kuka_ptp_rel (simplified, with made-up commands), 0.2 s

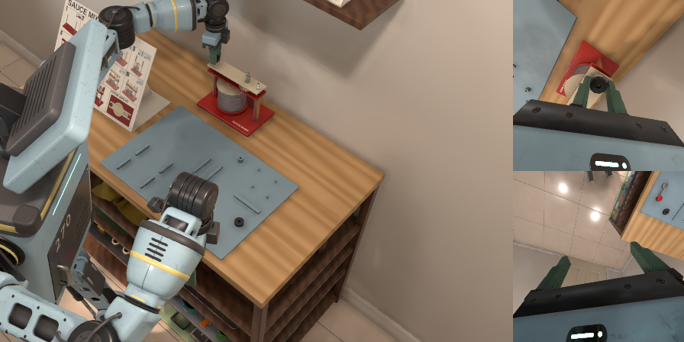R joints 110 25 -69 94 -77 115 -106, 417 -112 398, 0 1 -100, 0 100 1, 110. L joints 74 91 -67 60 91 -89 -40, 282 767 184, 0 0 -100, 17 99 0, 28. Torso joints 515. Base. Camera 582 -729 1450, -6 63 -77, 99 15 5

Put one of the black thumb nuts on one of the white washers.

L: PTP_REL {A1 -0.87, A2 0.02, A3 0.83, A4 0.03, A5 -0.01, A6 0.05, A7 -22.23}
L: GRIP(19.5)
